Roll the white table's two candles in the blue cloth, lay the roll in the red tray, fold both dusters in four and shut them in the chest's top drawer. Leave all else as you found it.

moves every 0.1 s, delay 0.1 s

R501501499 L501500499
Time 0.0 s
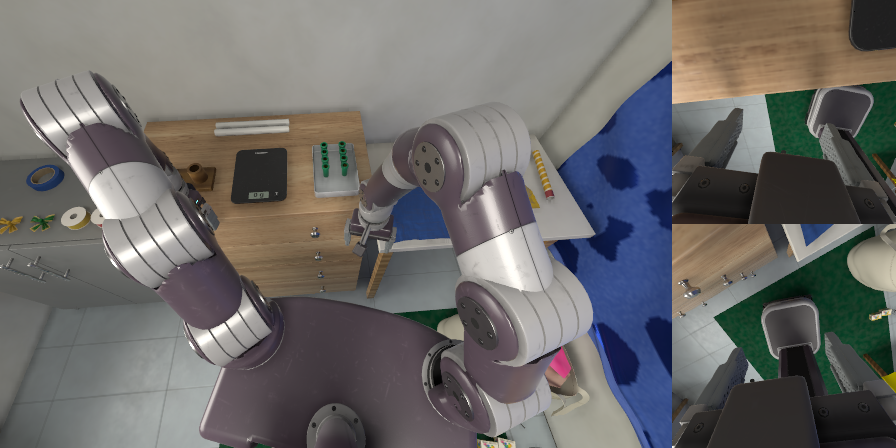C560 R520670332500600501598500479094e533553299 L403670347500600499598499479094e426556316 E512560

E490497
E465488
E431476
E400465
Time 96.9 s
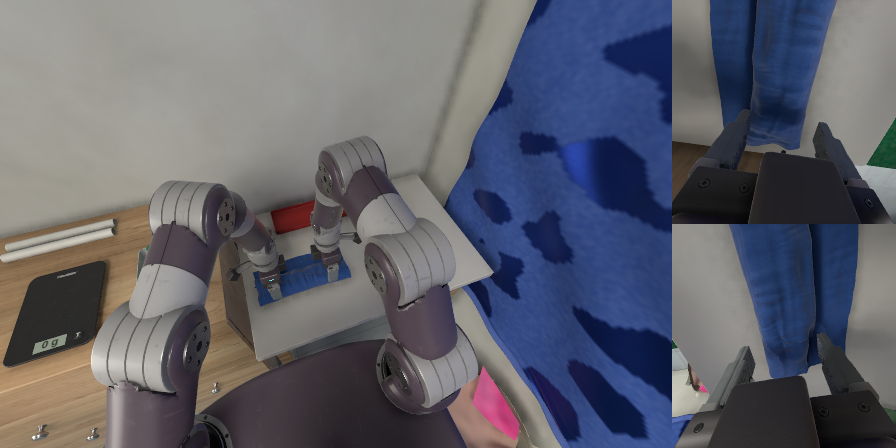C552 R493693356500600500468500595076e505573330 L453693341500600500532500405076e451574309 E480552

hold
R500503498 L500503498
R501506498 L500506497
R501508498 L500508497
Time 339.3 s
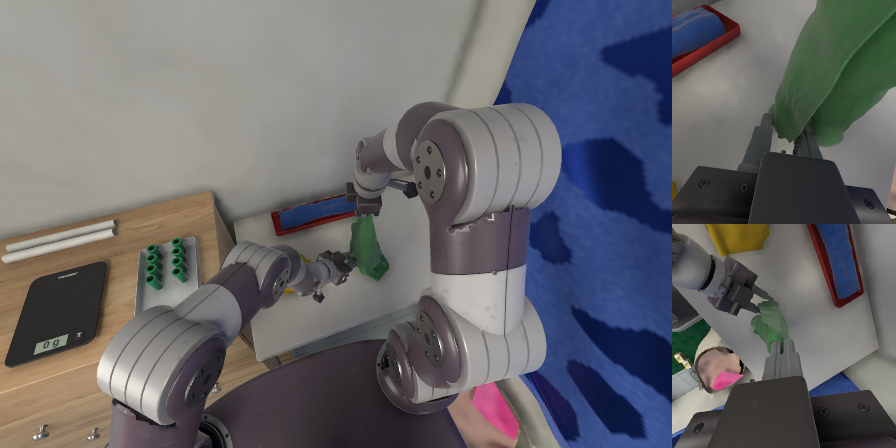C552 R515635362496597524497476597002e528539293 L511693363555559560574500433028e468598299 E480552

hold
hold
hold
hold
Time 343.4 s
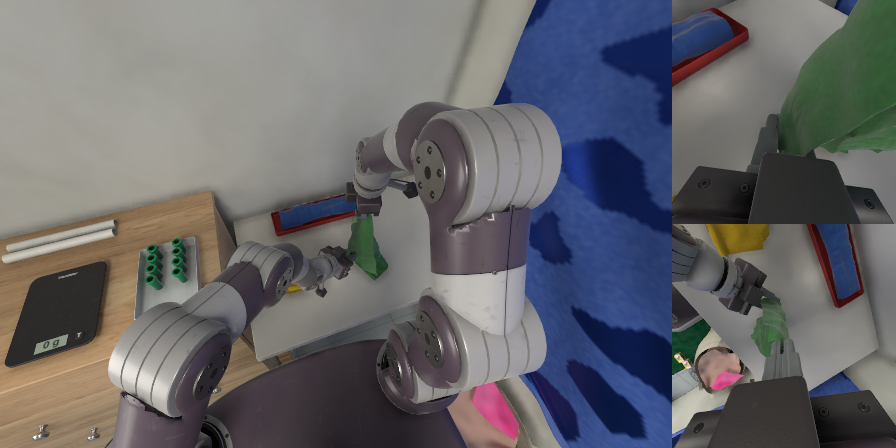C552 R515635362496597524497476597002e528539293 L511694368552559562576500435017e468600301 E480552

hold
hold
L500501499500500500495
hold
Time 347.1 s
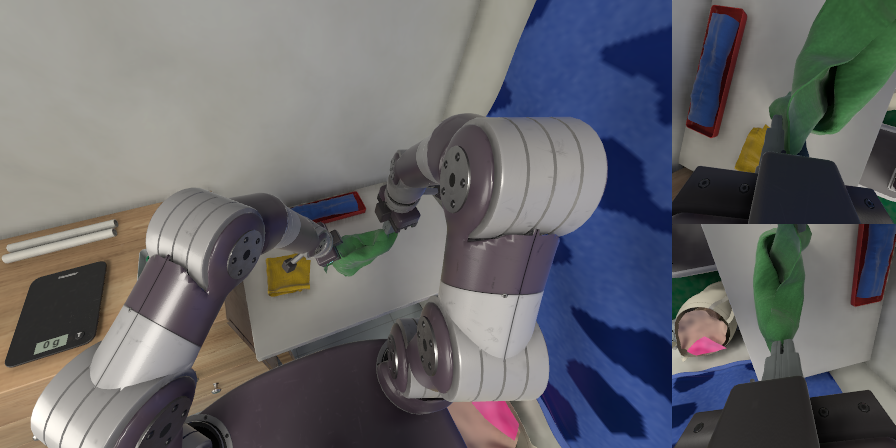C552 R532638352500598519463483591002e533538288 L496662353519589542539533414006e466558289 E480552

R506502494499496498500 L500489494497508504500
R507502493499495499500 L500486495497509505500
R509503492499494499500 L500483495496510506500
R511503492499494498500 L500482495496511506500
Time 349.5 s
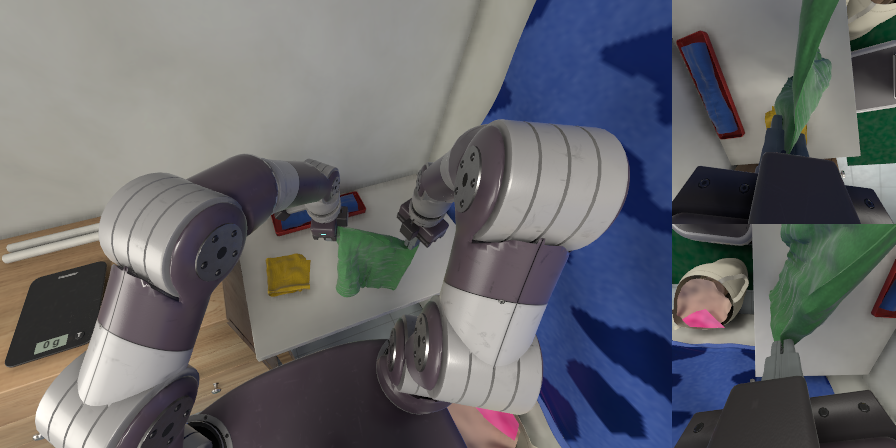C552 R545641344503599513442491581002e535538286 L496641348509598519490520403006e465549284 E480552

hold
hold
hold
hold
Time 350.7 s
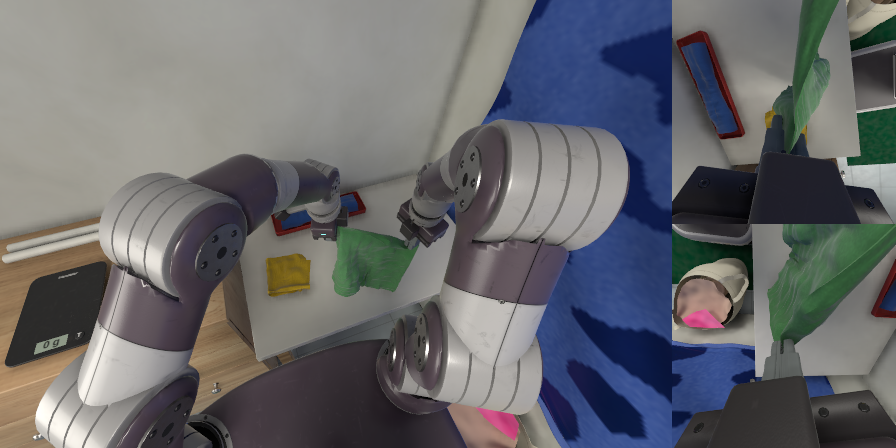C552 R545641344503599513442491581002e535538286 L496641348509598519490520403006e465549283 E480552

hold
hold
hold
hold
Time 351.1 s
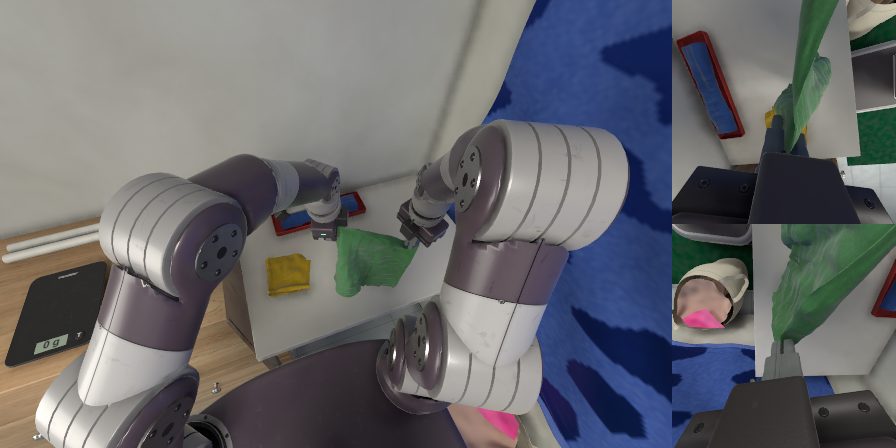C552 R545641344503599513442491581002e535538286 L496641348509598519490520403006e465549283 E480552

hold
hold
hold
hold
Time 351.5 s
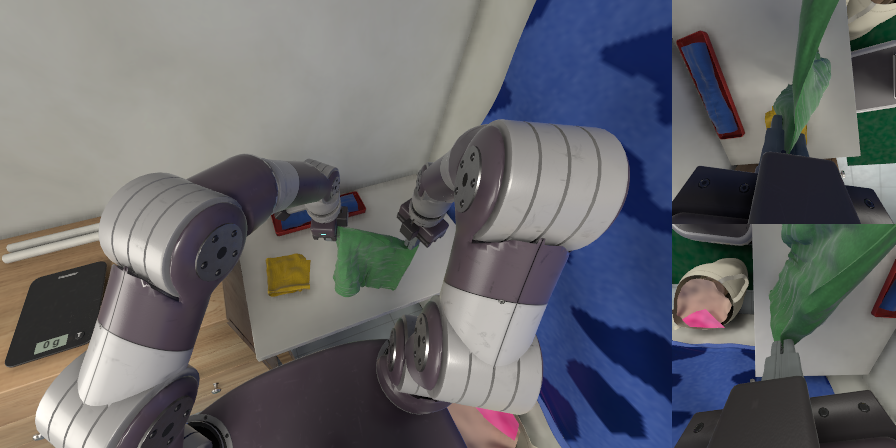C552 R545641344503599513442491581002e535538286 L496641348509598519490520403006e465549283 E480552

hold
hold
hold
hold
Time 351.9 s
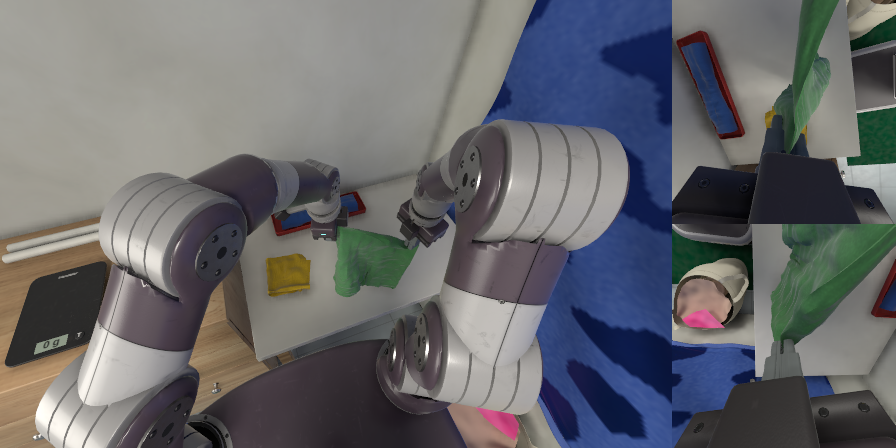C552 R545641344503599513442491581002e535538286 L496641348509598519490520403006e465549283 E480552

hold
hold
R499500499501500501500 L498501501502500503500
R498501499501501502500 L497501503505500506500
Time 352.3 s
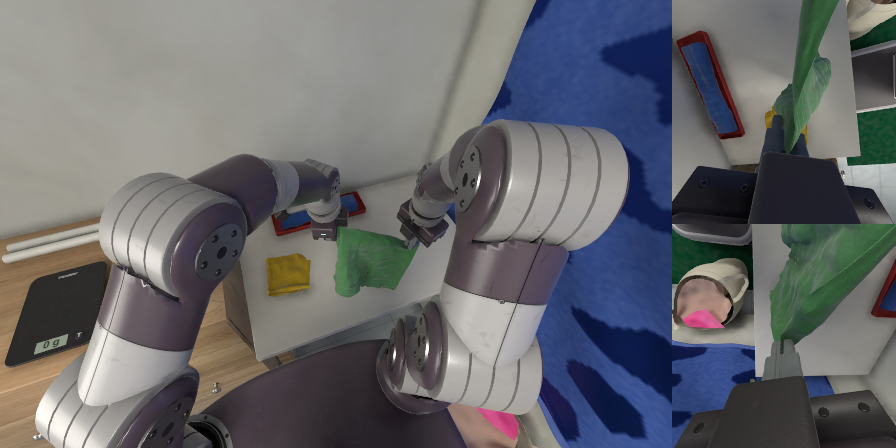C552 R545641344502599514442490581002e535538286 L496641349507598520490521403006e465550283 E480552

R498501498501502502500 L496501505507499507500
R498501498501502502500e501497500 L496501505507499507500
R497501498501502503500e501495502 L496501505507499508500e504499499
R497502499501502503500 L495501505508499509500e507503497
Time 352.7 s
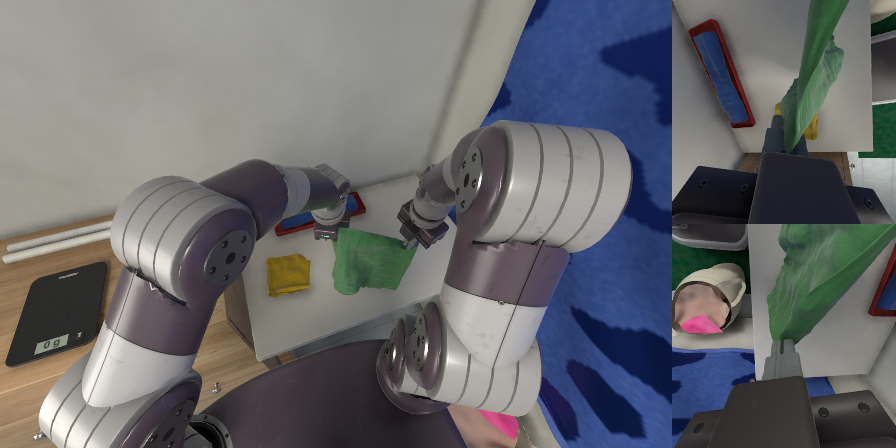C552 R544642344499599515445487582002e535537286 L494642351496595530488529405006e468550283 E480552

R498502499502502503500e501498500 L495501506508499509500e503504497
R497501498502502503500 L495500506509499510500e508506497
R497501498501502504500 L495499507509498510500e508505499
R497501498501503504500e501498500 L495501506509498510500e510506499
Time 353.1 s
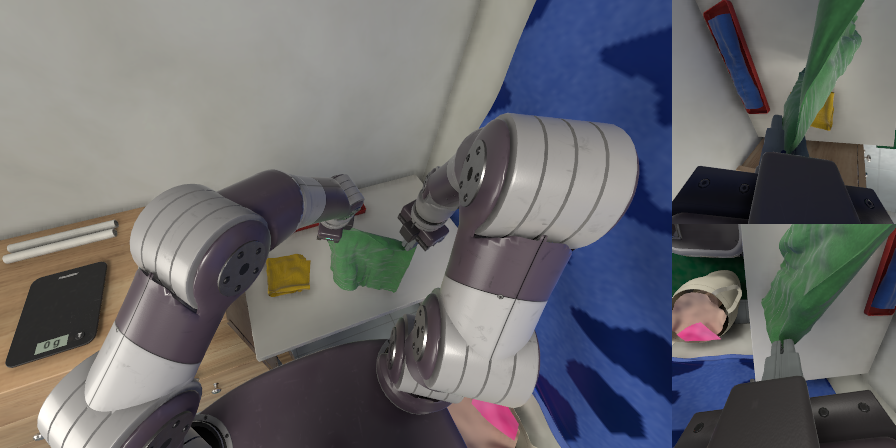C552 R543642344495598517448482584002e536537286 L492642354482590541485538409006e471552282 E480552

R497501498502503503500 L495500507509499509500e509505499
R497502498502502503500e501497500 L496500506508499509500e509505500
R497502498501502503500 L495501505508499509500e509506500
R498501499501502503500 L496500504507499508500e508506500
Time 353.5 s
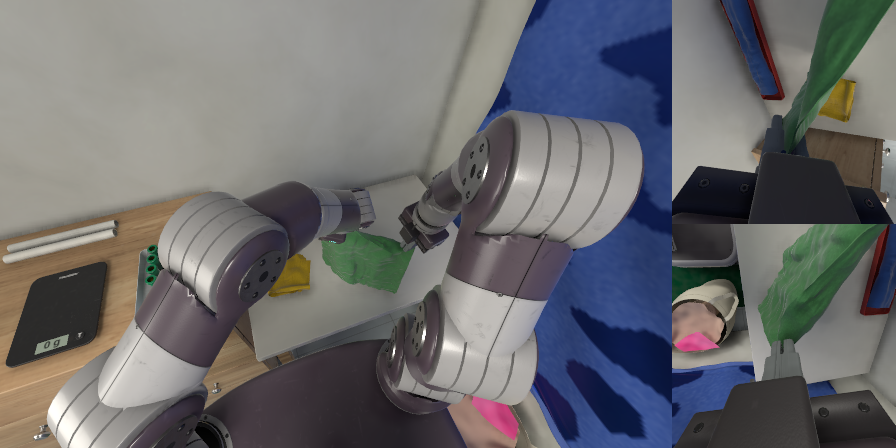C552 R542643343491598520453478585002e536536286 L490642357470581551481547414006e475555282 E480552

R498501499501502502500 L496501504506499507500e507507501
R498501499501501502500e501499499 L496500504506499506500e507506500
Re501498500 L497500502504500504500e505503500
R499500499
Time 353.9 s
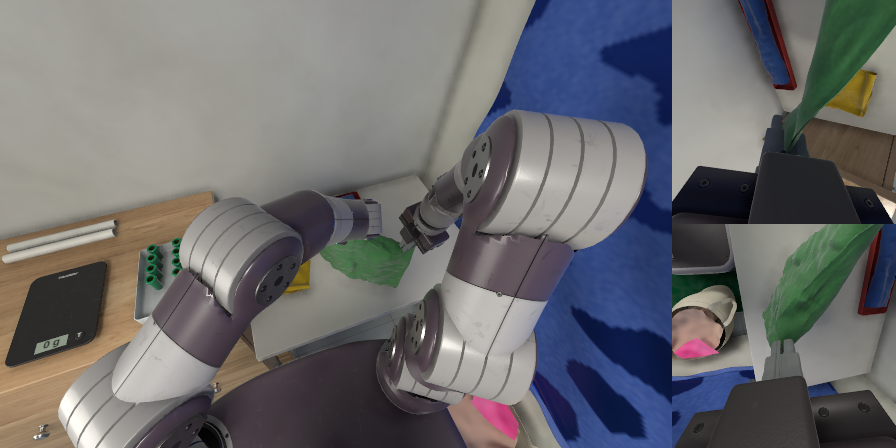C552 R542643343488597521455476586002e536536286 L489641359462574556478552417006e477558283 E480552

R499500499
hold
hold
hold
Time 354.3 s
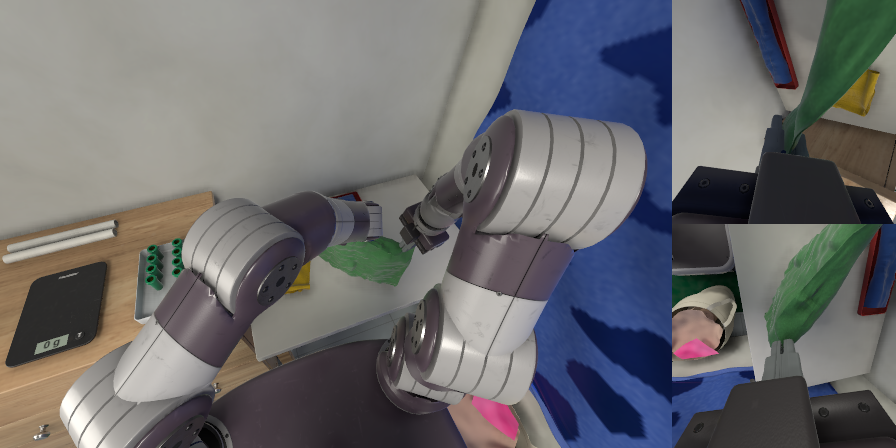C552 R542642343488597521455476586002e536536286 L489641359462574556477551417006e477558283 E480552

hold
hold
hold
hold
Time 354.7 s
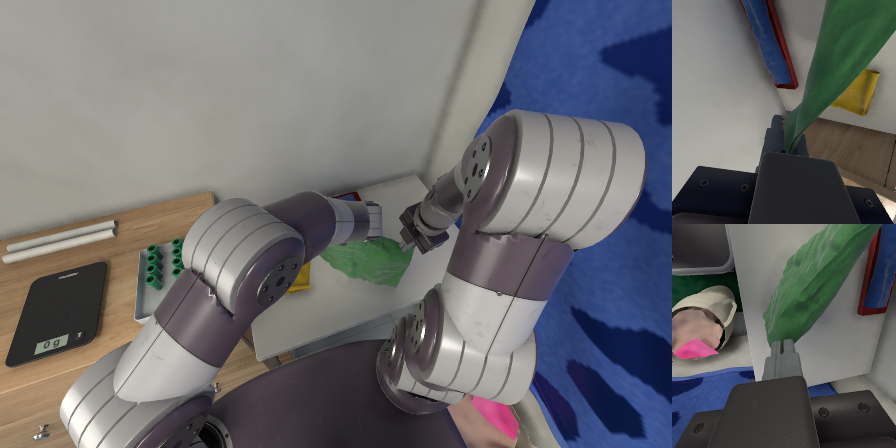C552 R542643343488597521455476586002e536536286 L489642359462574556477551417006e477558283 E480552

hold
hold
hold
hold
hold
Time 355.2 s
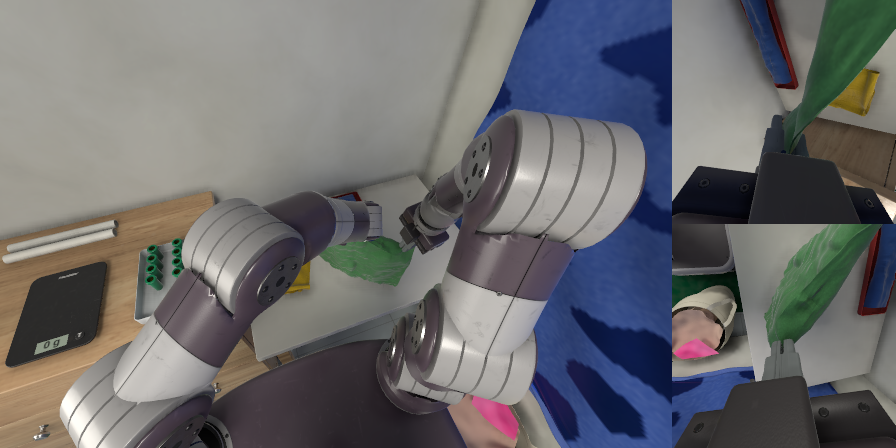C552 R542643343488597521455476586002e536536286 L489642359462574556477551417006e477558283 E480552

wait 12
R500508499499500501500 L500510497499500500500
R501516500497499501500 L500519496497499500500
R503517504497499501500 L501520499496499500500
R504514509498499500500 L502517503496500499500
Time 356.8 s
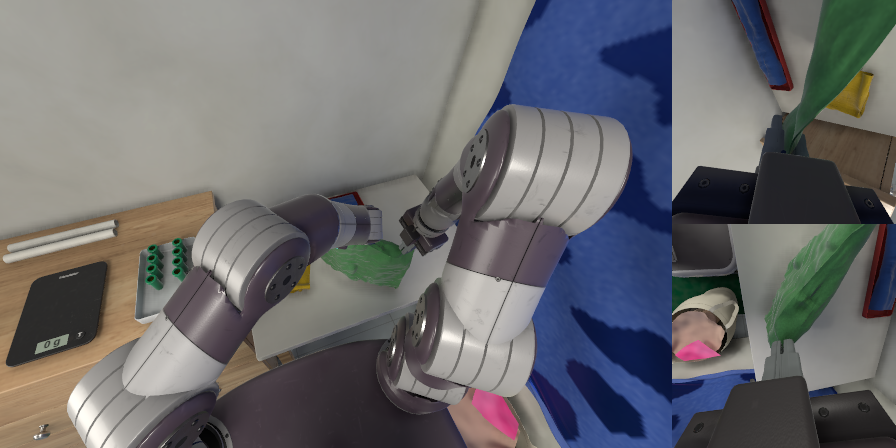C552 R542647344487598518454478586002e537537290 L489646359462575554478549416006e478559285 E480552

R503511514499499500500 L503514511
R502510518499500500500 L503512517499501498500
R503511520 L504512522499502498500
R503512521499500500500 L505512524500502498500
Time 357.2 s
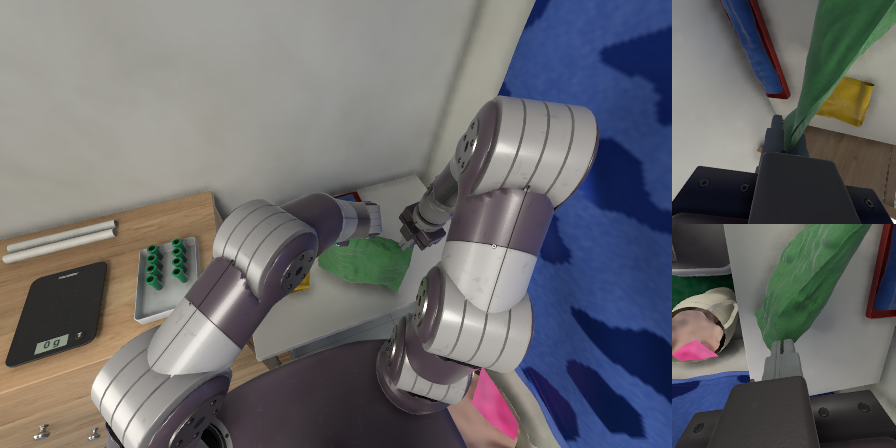C552 R544652352486598515454480587002e541542302 L491653366464578551478546414006e480566291 E480552

R503514520500501499500 L504514523502501498500
R502516519 L504515521503502498500
R502517517502501498500 L503517520504502498500
R502517518 L502518521504502497500
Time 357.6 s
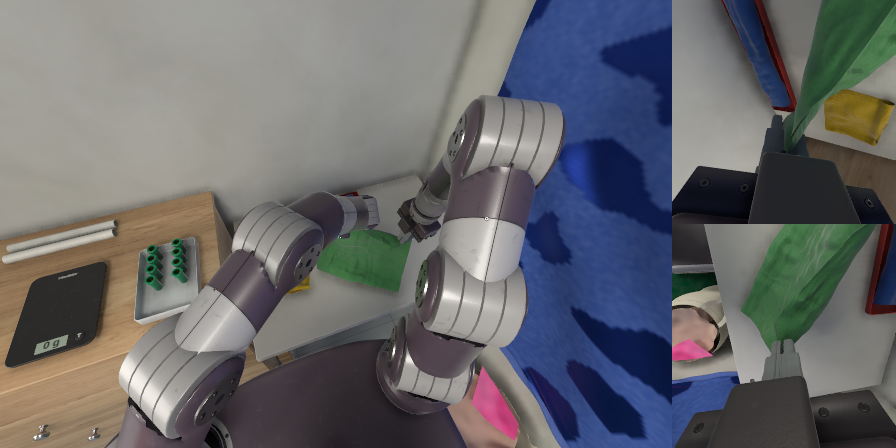C552 R545659360488598515455481587002e542547311 L493659375467578554478549416006e481575297 E480552

R502517518502501498500 L503518521504502497500
R502517519502501498500 L503517521504502498500
R502516518503501498500 L503516520505501498500
R502515517503501498500 L503515520505501498500
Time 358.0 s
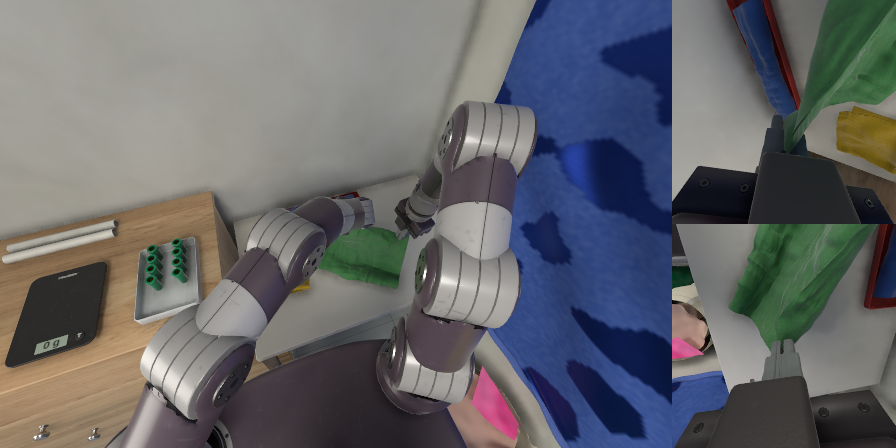C552 R547666369491598517455481587002e543553319 L494667384470576558478554419006e482584302 E480552

R502515517503501498500 L504514519505502498500
R502514516502501498500 L504513518506502498500
R502512515502501498500 L503512518506501498500
R502511515503500498500 L503511517505501498500
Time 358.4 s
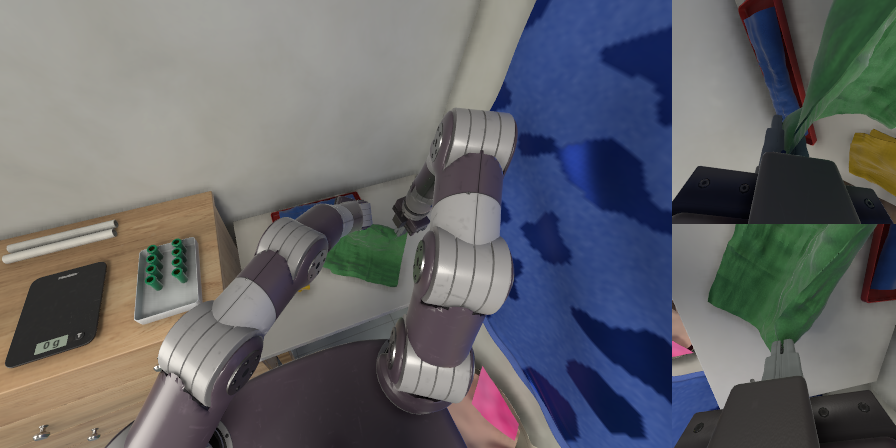C552 R548672376494598520456479587002e543559326 L496673393473572564478560423006e482594305 E480552

R503511515503500498500 L503511516505501498500
R502511514502501498500 L503510515505501498500
R501506508 L502506509
R500502502501500500500
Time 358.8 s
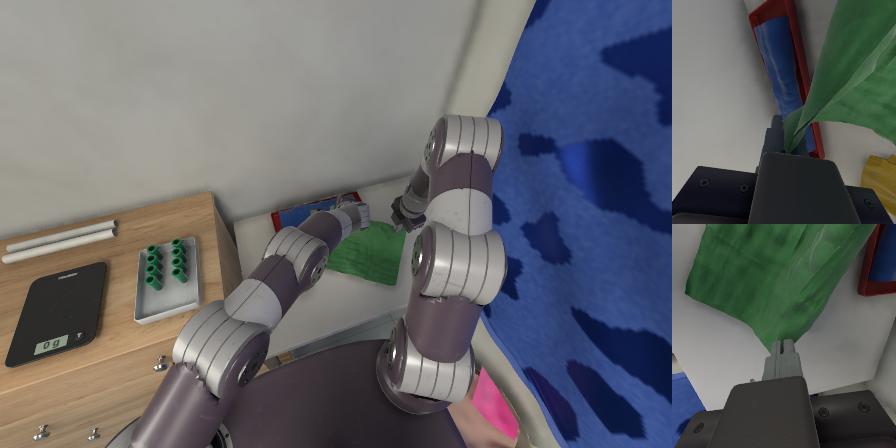C552 R549676382496597522456479587002e543563329 L497676399475570567479564426006e482601307 E480552

hold
hold
hold
hold
hold
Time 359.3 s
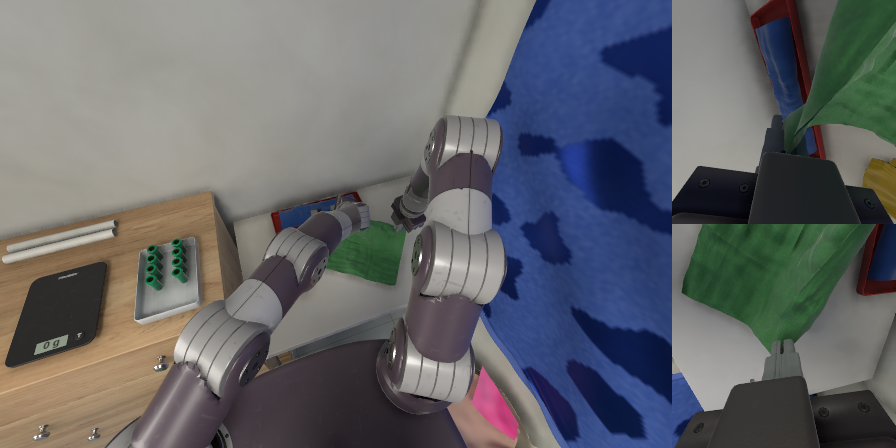C552 R549676382496597523456478587002e543563330 L497677399475569568478564426006e482602308 E480552

hold
R497500491 L497500491500500500500
R495501484499500500500 L494501484499499500500
R495502481498499499500 L492502480499499501500
R495504481 L492503480499499501500
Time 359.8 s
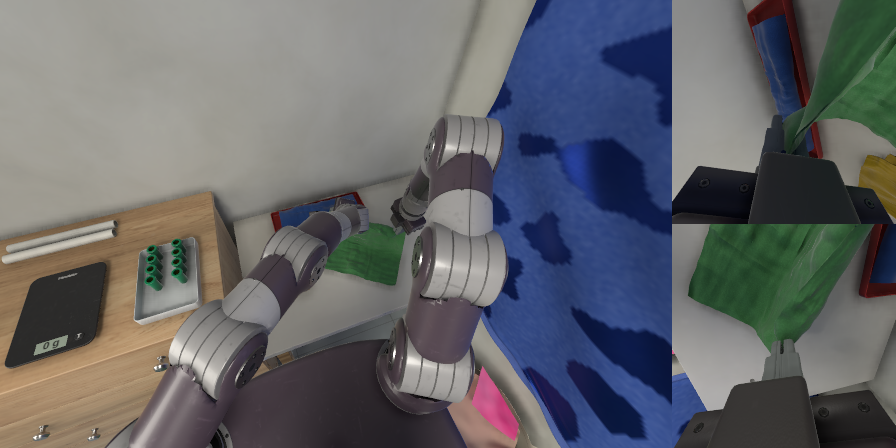C552 R548676378496598522456479587002e543562328 L496677395475570567479564426006e482597306 E480552

R495505481498499500500 L492505480498499501500
R494505481497500500500 L492506479498498501500
R494507479496500499500 L491508478498498502500
R494510479496500499500 L491509478
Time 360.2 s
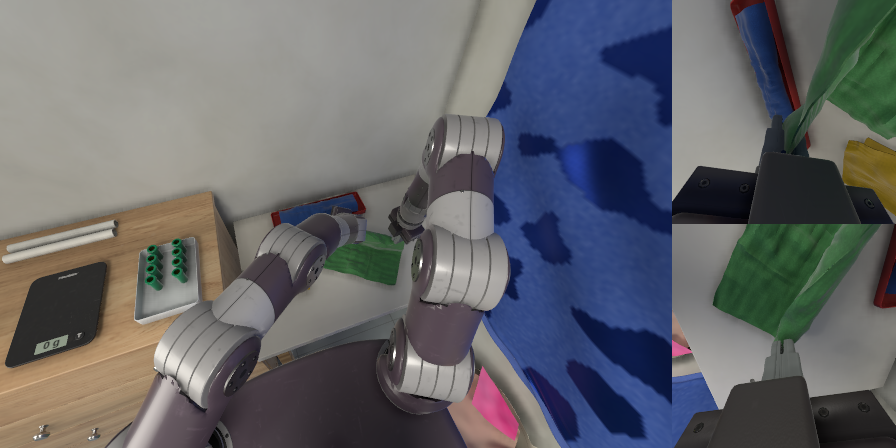C552 R545678370497598518455482588002e541561327 L492679387473571565479562424006e482593303 E480552

R494513479497500499500 L492512478499500501500
R494514480497500499500 L493515478498499501500
R495515480496500499500 L493517479
R496516482496500499500 L493516481499500501500
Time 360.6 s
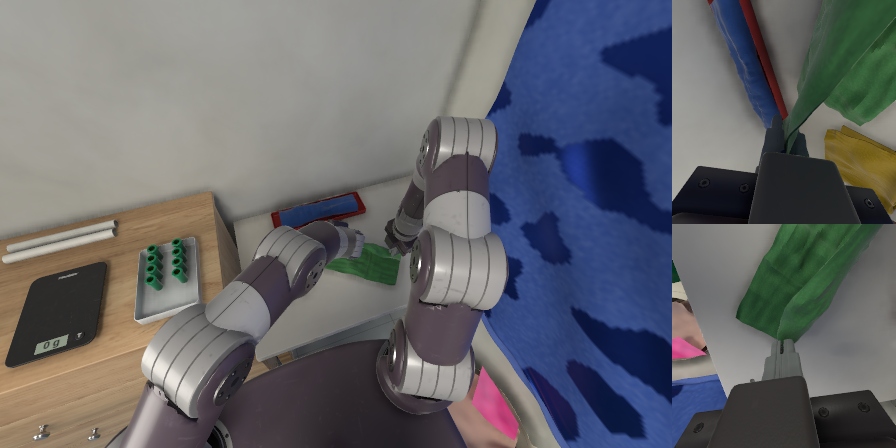C552 R543683362498599513455488588002e540563329 L489684378471572563479560423006e482593301 E480552

R496516484497500499500 L494517482499500501500
R495515484497500499500 L495517484
R496515486497500499500 L495517485499500500500
R497515487497500499500 L496516487
